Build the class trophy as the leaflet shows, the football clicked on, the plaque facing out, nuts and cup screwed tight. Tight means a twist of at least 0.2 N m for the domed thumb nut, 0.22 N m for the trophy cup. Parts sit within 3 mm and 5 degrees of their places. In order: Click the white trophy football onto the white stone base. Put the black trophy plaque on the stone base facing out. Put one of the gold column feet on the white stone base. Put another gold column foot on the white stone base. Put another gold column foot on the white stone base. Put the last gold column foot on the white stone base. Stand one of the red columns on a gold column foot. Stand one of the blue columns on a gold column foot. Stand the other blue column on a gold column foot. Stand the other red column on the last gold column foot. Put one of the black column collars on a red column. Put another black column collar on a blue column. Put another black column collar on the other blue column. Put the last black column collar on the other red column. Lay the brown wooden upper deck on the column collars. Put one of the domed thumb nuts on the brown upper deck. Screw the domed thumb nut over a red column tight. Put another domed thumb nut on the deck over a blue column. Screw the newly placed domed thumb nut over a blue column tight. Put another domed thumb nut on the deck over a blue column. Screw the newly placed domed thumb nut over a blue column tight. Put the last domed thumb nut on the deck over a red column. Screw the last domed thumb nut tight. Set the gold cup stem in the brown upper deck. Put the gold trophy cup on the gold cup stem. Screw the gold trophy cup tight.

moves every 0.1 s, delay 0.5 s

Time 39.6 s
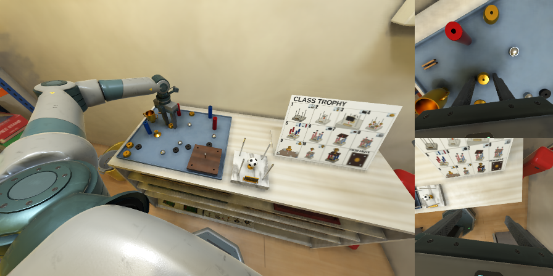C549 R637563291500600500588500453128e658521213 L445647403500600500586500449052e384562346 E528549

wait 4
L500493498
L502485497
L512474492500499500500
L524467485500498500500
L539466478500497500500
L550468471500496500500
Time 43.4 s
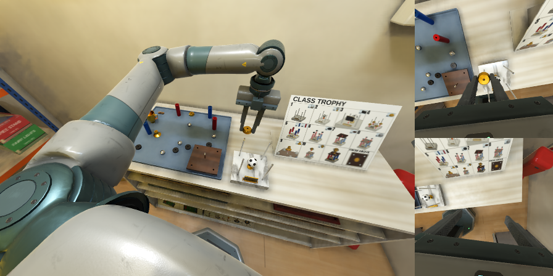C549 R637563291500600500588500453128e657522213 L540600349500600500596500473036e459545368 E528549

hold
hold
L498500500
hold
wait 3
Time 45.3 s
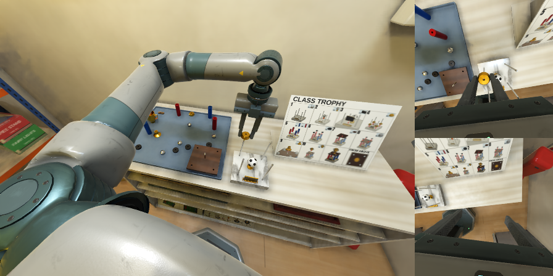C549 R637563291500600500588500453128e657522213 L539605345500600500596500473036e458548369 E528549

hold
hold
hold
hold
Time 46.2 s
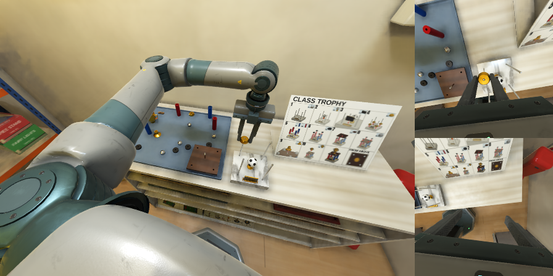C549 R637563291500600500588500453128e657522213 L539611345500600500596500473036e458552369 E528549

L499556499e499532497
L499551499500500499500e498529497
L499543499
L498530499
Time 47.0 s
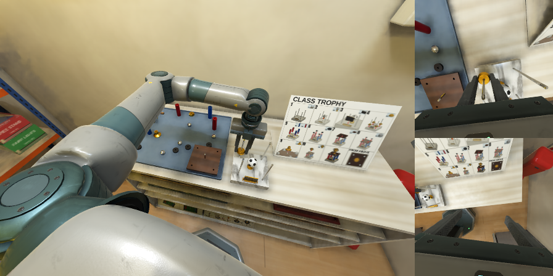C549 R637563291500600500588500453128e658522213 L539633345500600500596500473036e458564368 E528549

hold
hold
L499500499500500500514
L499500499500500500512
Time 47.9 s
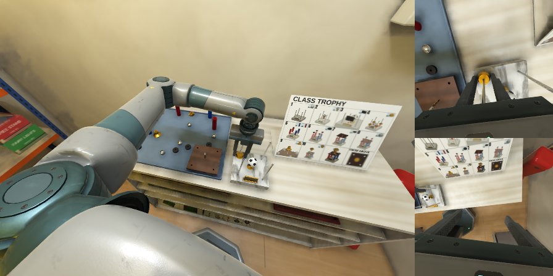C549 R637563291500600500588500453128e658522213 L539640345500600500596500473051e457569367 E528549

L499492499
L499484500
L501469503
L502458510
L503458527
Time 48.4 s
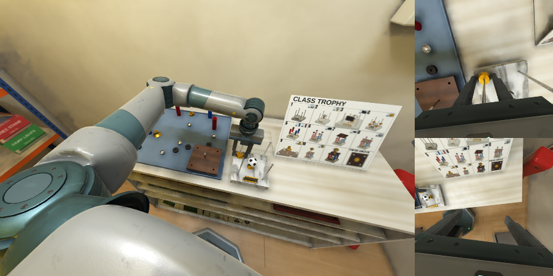C549 R637563291500600500588500453128e658522213 L539640345500600500596500473048e457569367 E528549

L501466544500499500500
L494478558
L484487566
L474492568500499500500
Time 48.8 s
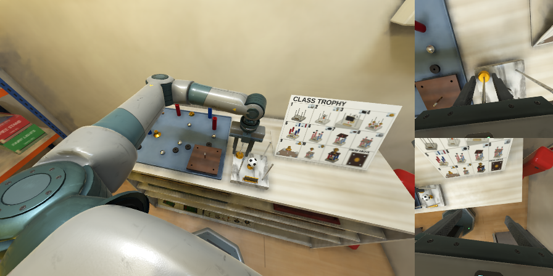C549 R637563291500600500588500453128e658522213 L539634345500600500596500473048e457566368 E528549

L466494566500499500504
L459495563
L454496561501499500500
L451497558
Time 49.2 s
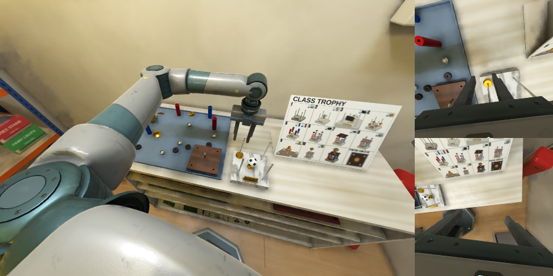C549 R637563291500600500588500453128e657522213 L539624359500600500597500474048e455559369 E528549

L448498556501499500500
L446499554501499500500
L444499553501498500500
L443499551
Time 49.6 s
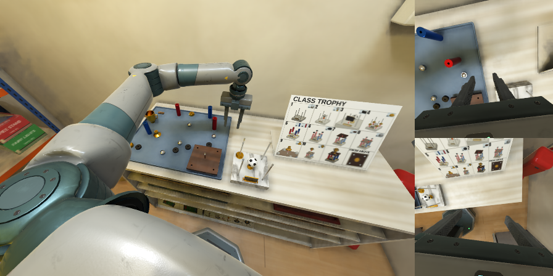C549 R637563291500600500588500453128e658522213 L529623380500600499597500475052e446557369 E528549

L442499550
L441499548501499500500e478495496
L441501547
L444509543501499500500
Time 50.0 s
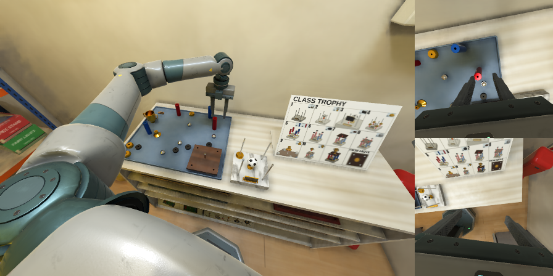C549 R637563291500600500588500453128e658522213 L513622399500600499597500476052e435557368 E528549

L450519538
L458529531
L467535524
L476535517501499500500
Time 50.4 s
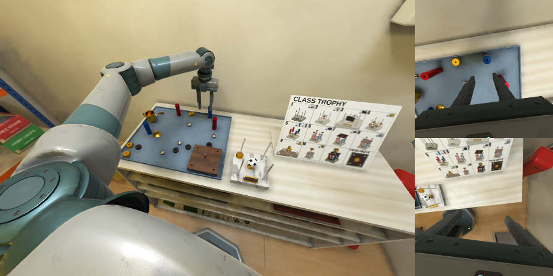C549 R637563291500600500588500453128e658522213 L495622415500600499597500477052e425556366 E528549

L483531511
L490523506
L495516503
hold
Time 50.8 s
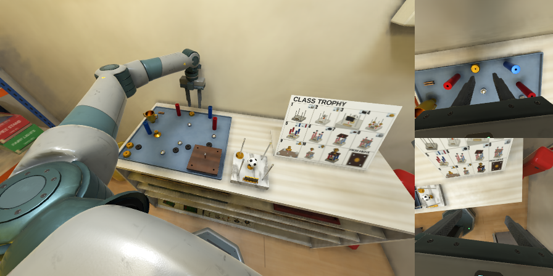C549 R637563291500600500588500453128e658522213 L478630428501600499597499478052e421559365 E528549

hold
hold
hold
hold
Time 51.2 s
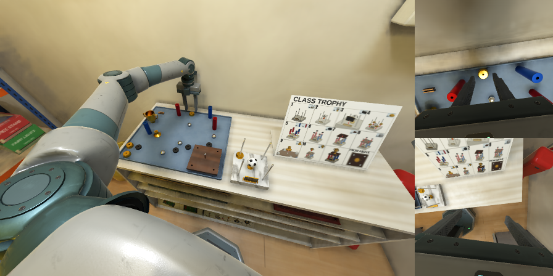C549 R637563291500600500588500453128e658522213 L474639431501600500598499479052e420562364 E528549

L499499499
hold
L500499498
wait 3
L500505499
L500511499
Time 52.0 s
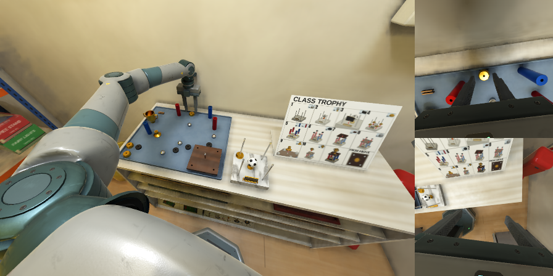C549 R637563291500600500588500453128e658522213 L473640431501600500598500479052e421563364 E528549

L500517499
L500518500
L500513499
hold
hold
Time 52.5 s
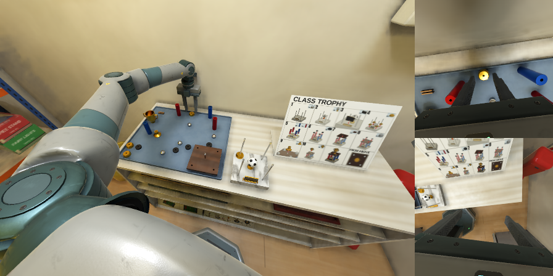C549 R637563291500600500588500453128e658522213 L474641431501600500598500479052e420563364 E528549

hold
L499499499500500500460
L499499499500500500460
L499499499500500500460
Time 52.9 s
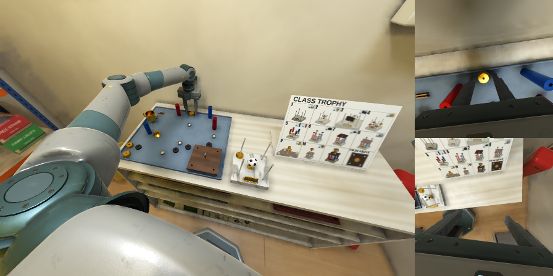C549 R637563291500600500588500453128e658522213 L474646431500600500598500479052e422566364 E528549

L500499499500500500490
L500499499500500500490
L500499499500500500490
hold
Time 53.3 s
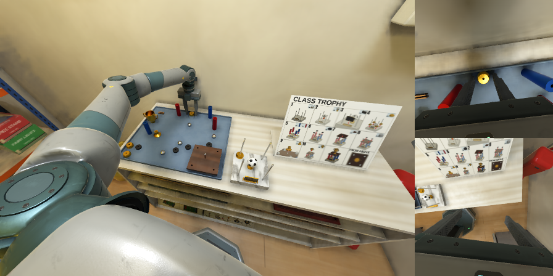C549 R637563291500600500588500453128e658522213 L474647431500600500598500479051e422566364 E528549

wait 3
L499493499
L500485499
L502470497
L506458493
L518456481
L530460469
L540466459
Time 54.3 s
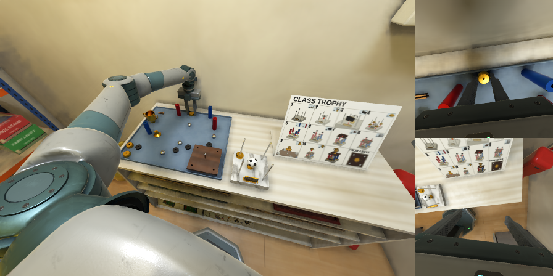C549 R637563291500600500588500453128e658522213 L474646431500600500598500478037e422566364 E528549

L545470454
L548473452
L549476451
L550478450e522491506
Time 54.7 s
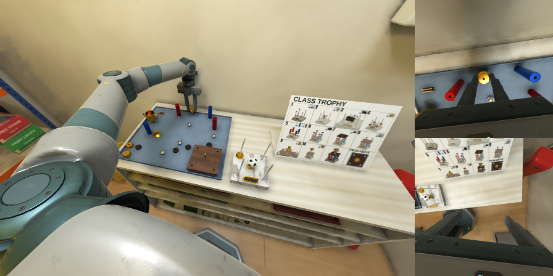C549 R637563291500600500588500453128e658522213 L476636429501600500598500479037e420561364 E528549

L551480449e525491506
L550482449
L551482448
L550483449
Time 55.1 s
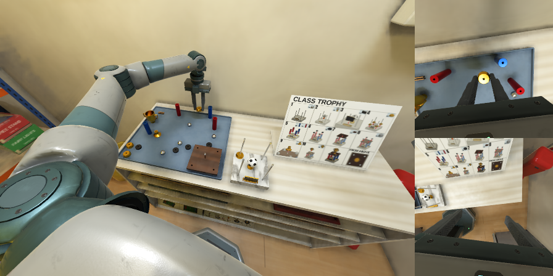C549 R637563291500600500588500453128e658522213 L490626416500600501598500479037e420558365 E528549

L551483449
L550483449
L550482449
L550482449
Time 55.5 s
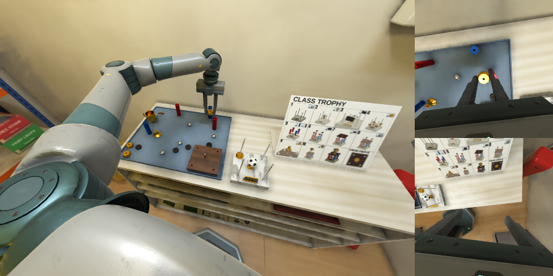C549 R637563291500600500588500453128e658522213 L506619401500600501598500479037e427555367 E528549

L550482449
L551483449e553489498
L551483450
L549483451
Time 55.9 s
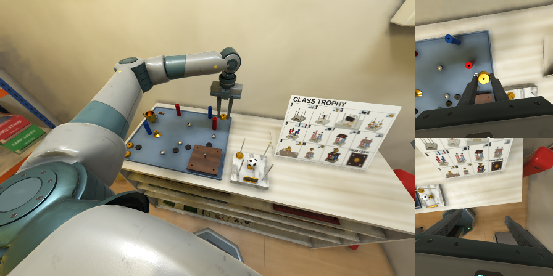C549 R637563291500600500588500453128e658522213 L524614383500600501598500479037e442552369 E528549

L547483453
L542485457
L537486461
L530489468
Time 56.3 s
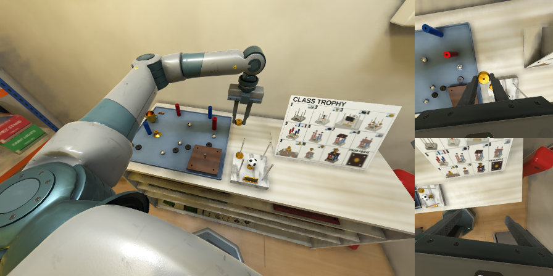C549 R637563291500600500588500453128e658522213 L539609369500600500598500479037e454550369 E528549

L524491475
L516493482
L510495488
L505497493
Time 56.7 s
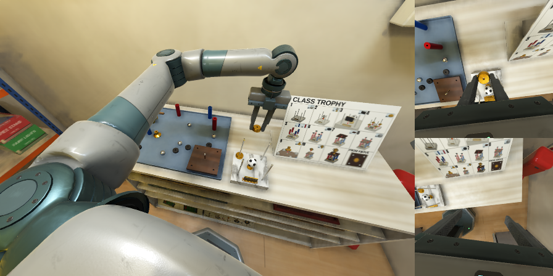C549 R637564291500600500588500453128e657522213 L554604354500600500598500479037e471547367 E528549

hold
hold
L499499499
hold
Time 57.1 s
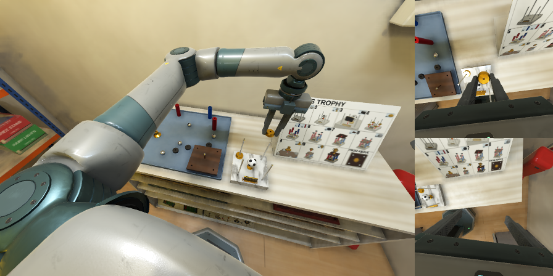C549 R637564291500600500588500453128e657522213 L563601345500600500598500479037e481545364 E528549

hold
hold
hold
hold
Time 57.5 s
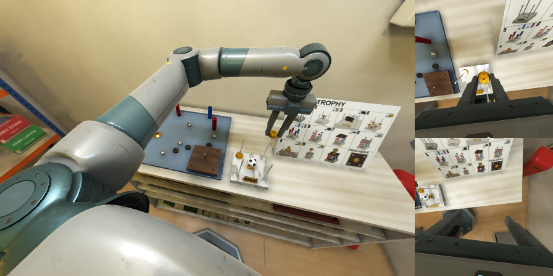C549 R637564291500600500588500453128e657522213 L565601343500600500598500479037e483544363 E528549

L498503495
L496507491
L496512488
L495514488
L496514492
L497514495
L498512498
L499512499
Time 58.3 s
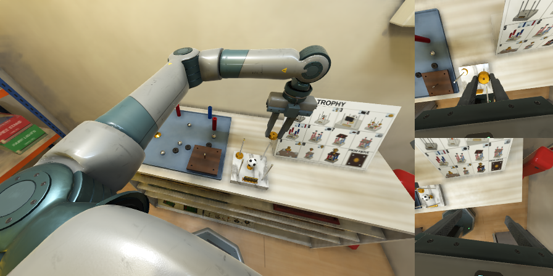C549 R637564291500600500588500453128e657522213 L565602341500600500598500478037e483545363 E528549

L499511499
L499510499
hold
hold
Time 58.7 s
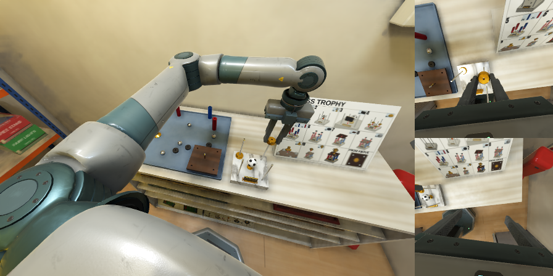C549 R637564291500600500588500453128e657522213 L564607339500600500598500478037e483548363 E528549

hold
L498500500
hold
hold
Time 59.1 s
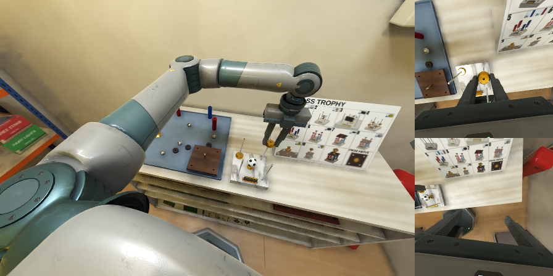C549 R637564291500600500588500453128e657522213 L564611339500600500598500479037e483550363 E528549

hold
L499505499
L499512499
L499526499
L499539500
L499551500
L499555500
